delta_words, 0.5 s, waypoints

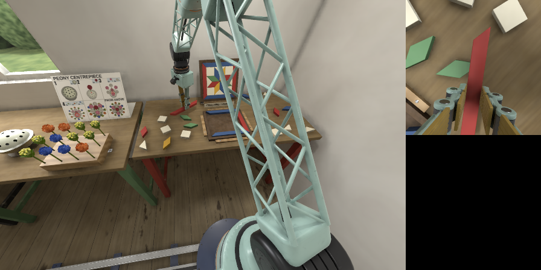R -124 568 794, -1 100 2, -67 -2 74, 26. Base. Camera 652, 0 75 67, 100 0 0

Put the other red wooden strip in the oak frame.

R right 130 near 80 tipnear 1 ccw 40 tipright 1 close 26 B500500500
